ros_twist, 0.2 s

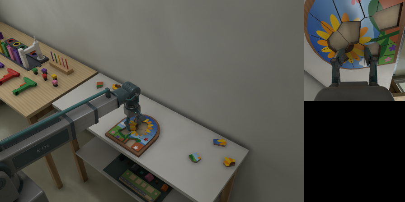R 696 -61 31, 0 0 -100, -98 22 0, 54. Base. Camera -45 -809 1116, 57 48 -66, 63 -78 -2

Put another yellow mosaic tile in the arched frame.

twist: {linear: {x: -0.001, y: 0.000, z: -0.004}, angular: {x: 0.00, y: 0.00, z: 0.00}}
gripper: {position: 0.069}
cmd_vel: {linear: {x: 0.000, y: 0.000}, angular: {z: 0.00}}
